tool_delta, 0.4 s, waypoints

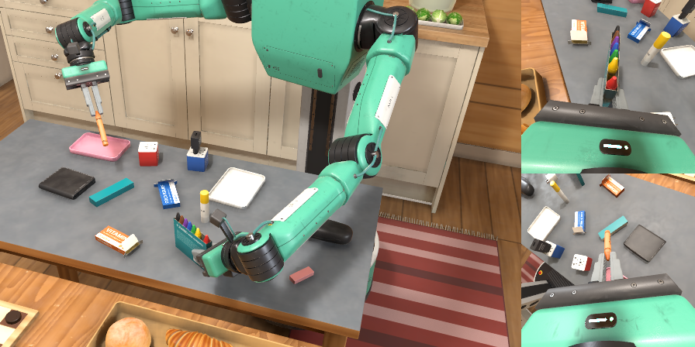R -399 684 1223, 31 76 -57, -91 7 -41, 9. L -93 812 845, -59 53 61, 72 0 70, 15. Base. Camera 854, 2 58 82, 100 -4 0

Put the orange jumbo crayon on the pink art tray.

R415518470538518454491 L500500500500500500498 B500500500
